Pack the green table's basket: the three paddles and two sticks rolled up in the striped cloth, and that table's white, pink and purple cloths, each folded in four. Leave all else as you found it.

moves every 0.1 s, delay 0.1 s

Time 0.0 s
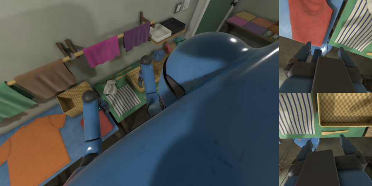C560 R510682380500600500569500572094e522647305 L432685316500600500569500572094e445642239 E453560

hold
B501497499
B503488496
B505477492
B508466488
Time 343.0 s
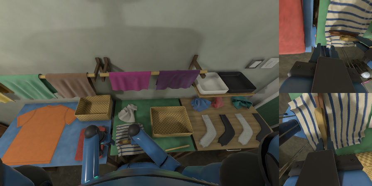C552 R489714302500600500497500600014e547654246 L449702295526597496597474505033e446651218 E497552

R485509501
R488508501
R493505500
hold
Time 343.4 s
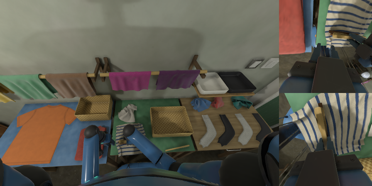C552 R483717302500600500497500600014e543653250 L449702295526597496597474505033e447651218 E497552

hold
hold
R500500500
R498501500
R497502500
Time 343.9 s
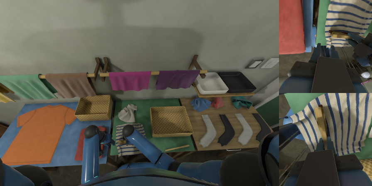C552 R482718303499600500497500600014e542653250 L449702295526597496597474505033e446651218 E497552

R497503500
R498503499
R499503499
R500504500
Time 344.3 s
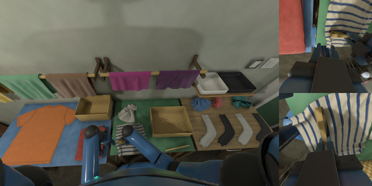C552 R481719302499600500496500600014e542653251 L449702295526597496597474505033e447651218 E497552

R501503500
R500502500
hold
hold
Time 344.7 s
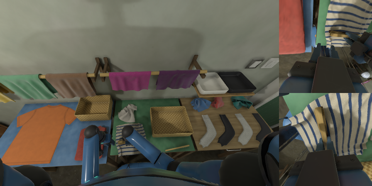C552 R481721302500600500497500600014e541653251 L449702295526597496597474505033e446651218 E497552

hold
R501499500500500500510
hold
R500500500
hold
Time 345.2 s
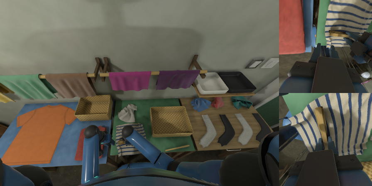C552 R481720302499600500496500600024e542653251 L449702295526597496597474505033e446651218 E497552

hold
hold
R501486500500500499500
R503474500
R512478498499499500500
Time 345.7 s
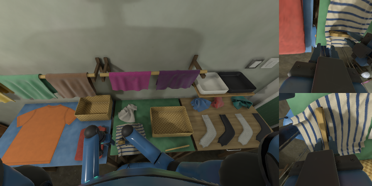C552 R481718302500600500496500600024e542653251 L449702295526597496597474505033e446651218 E497552

R523487497498499500503
R536492497498499499500
R546494497497499499500
R550496496497498500500
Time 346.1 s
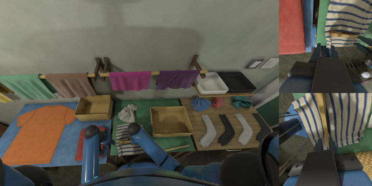C552 R491711301500600498495502600024e548654246 L449702295526596496596474505033e447651218 E497552

R550498496498498500500
R546500496498498499500
R542500497498498499500
R541500498498498499500
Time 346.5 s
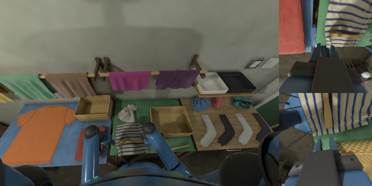C552 R514710299500600494492506599027e555653236 L449702295526597496597474505033e446651218 E497552

R541501498498498499500
R541501498498498500500
R541501498498498500500
R541500498498499499500
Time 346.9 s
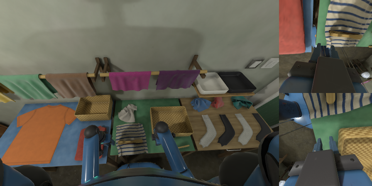C552 R533710298500600490489510599027e556652228 L449702295526597496597474505033e446651218 E497552

R541500498498499499500
R541501499498498499500
R540501499498498499500
R540501498498498499500
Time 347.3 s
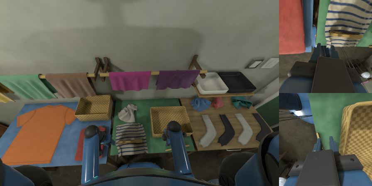C552 R551710297500599487487513598027e552652225 L449702295526597496597474505033e446651218 E497552

R540501499498498499500
R539501500498498499500
R538501500498498499500
R537502499
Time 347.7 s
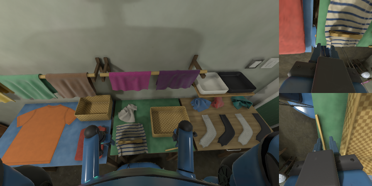C552 R568710296500599484484516597027e547652227 L449702295526597496597474505033e446651218 E497552

R536502499499498499500
R537505499498498499500
R537509500
R533511501499499500500
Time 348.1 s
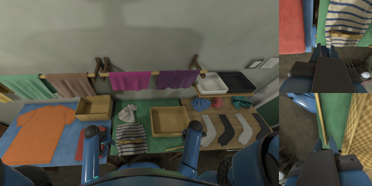C552 R584712295500598482482518597027e546653234 L449702295526597496597474505033e447651218 E497552

R527510501499499500500
R515506500499499499500
hold
hold
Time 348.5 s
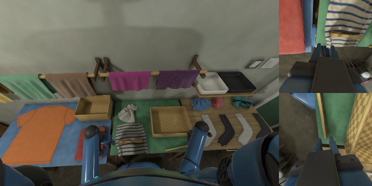C552 R593716295500598481481519596027e548654239 L449702295526597496597474505033e446651218 E497552

R500499500
R501500500
R502502501
R502504501
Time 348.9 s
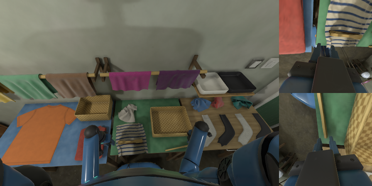C552 R593716295501598481481519596027e549654240 L449702295526597496597474505033e447651218 E497552

R502505500501500500500
R502505500
R502505500
R502504500
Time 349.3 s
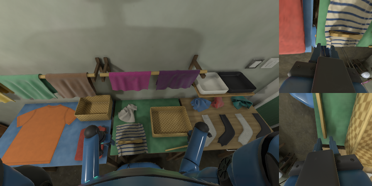C552 R594718295501598482481518596027e549654240 L449702295526597496597474505033e446651218 E497552

R503505500501500500500
R503505501
R502504500
R502504500
